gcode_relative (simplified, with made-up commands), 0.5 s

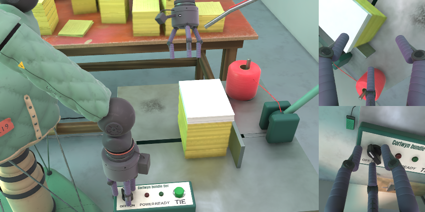R 576 46 55, 0 0 -100, 0 100 0, 37. L 453 453 211, 37 -38 -85, -91 -32 -26, 83. Camera 954 -261 705, -51 59 -62, 76 65 -1

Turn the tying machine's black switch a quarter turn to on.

T1 G91 G1 X0.5 Y-0.2 Z0.2 A0.0 B0.1 C-0.7 S0.0
